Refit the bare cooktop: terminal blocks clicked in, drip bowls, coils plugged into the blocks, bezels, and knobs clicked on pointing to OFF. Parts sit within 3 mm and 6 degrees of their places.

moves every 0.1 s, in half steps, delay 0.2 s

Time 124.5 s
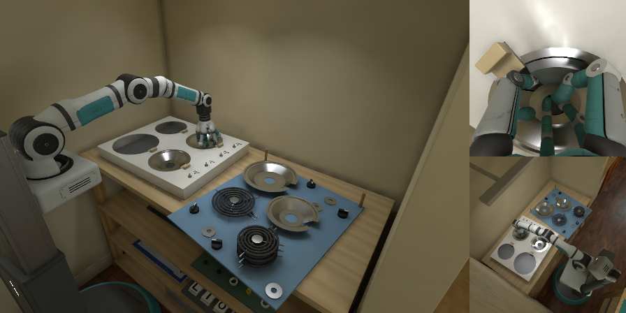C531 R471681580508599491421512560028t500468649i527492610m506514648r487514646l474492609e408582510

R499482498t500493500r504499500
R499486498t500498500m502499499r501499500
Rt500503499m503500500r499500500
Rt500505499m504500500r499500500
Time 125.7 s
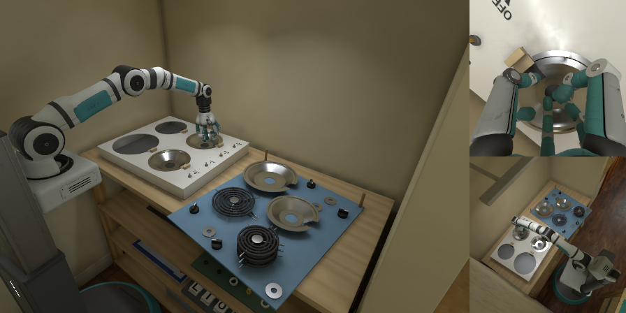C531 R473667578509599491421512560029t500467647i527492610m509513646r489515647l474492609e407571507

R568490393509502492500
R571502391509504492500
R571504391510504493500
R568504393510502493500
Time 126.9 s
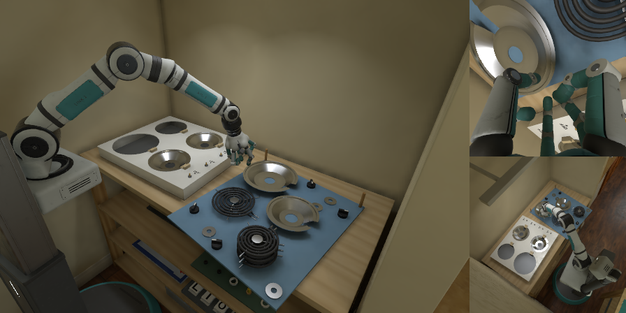C531 R517662511525596512427511567029t500467647i527492610m510514646r489515647l474492609e421548469

R566504392509502492500
R566506392509504490500
R568502393511504491500
R568502393511502491500
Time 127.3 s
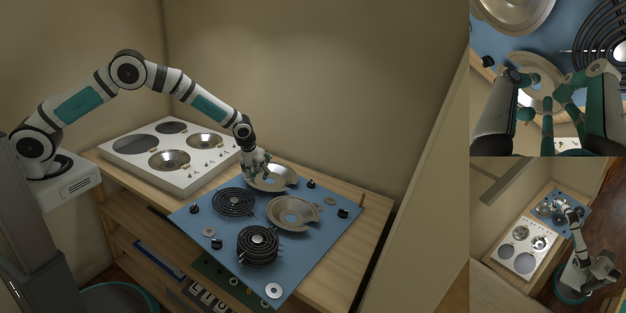C531 R532664488531593518429510570029t500467647i527492610m510514646r489515647l474492609e428552457

R566504394511502491500
R565504396510502493500
R565504396510504493500
R558504406509504492500
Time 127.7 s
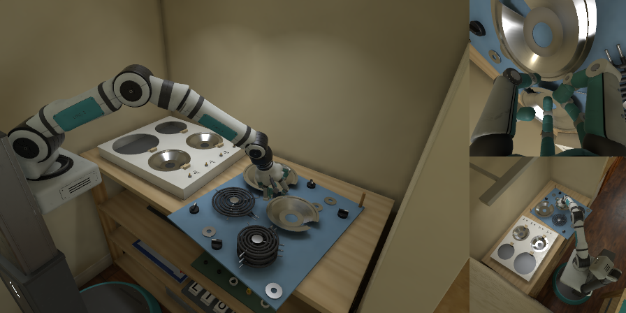C531 R548665465537589525431508572029t500467647i527492610m510514646r489515647l474492609e435561444

R547502422506502493500
R533500445506502495500
R521498464504502495500
R509498482
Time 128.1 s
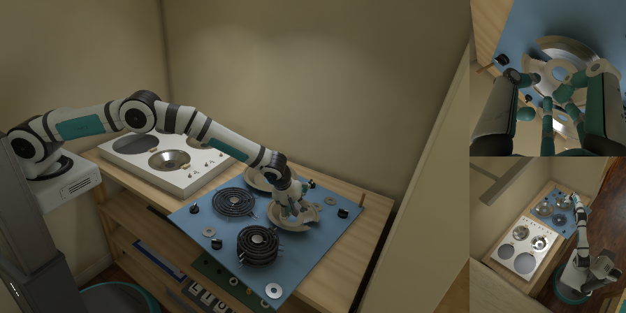C531 R561666444542586530433507574029t500467647i527492610m510514646r489515647l474492609e440576434

R502496494501500498500
hold
hold
R496498501
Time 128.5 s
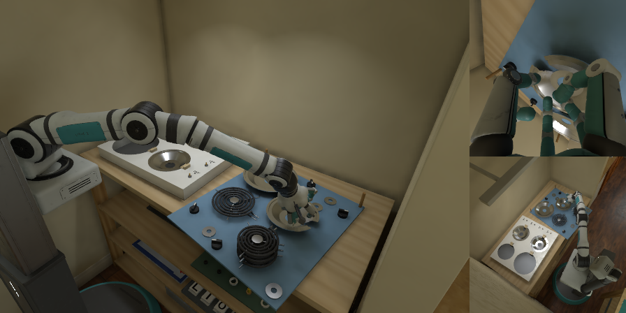C531 R565666439543584532433507574029t500467647i527492610m510513646r489515647l474492609e441581431

hold
Rt500494500m496495500r504495500
hold
hold
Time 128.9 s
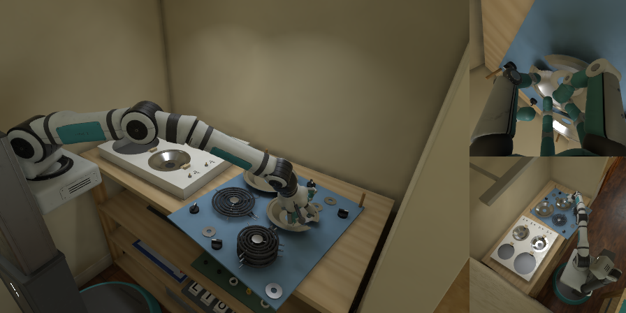C531 R565666440544584532433507574029t500467647i527492610m510513646r489515647l474492609e441580431

hold
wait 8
R496496501
hold
R496496501
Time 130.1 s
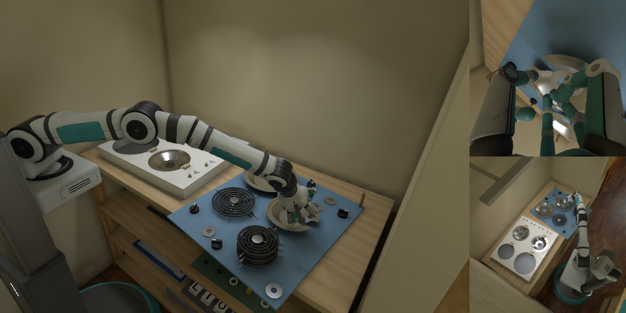C531 R565666440544584531433507574026t500461647i527492610m507509647r492510647l474492609e441580431

hold
hold
R497496510500502500500
R496496522500506500500
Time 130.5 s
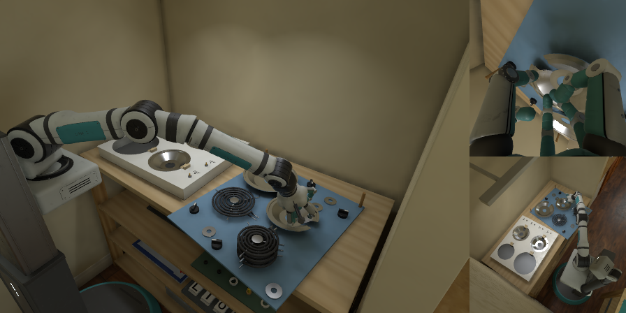C531 R564666440544584532433507574026t500461647i527492610m507509647r492510647l474492609e441580431

R496496534500510500500
R497496539500512500500
R497496532500510500500
R496496520500506500500
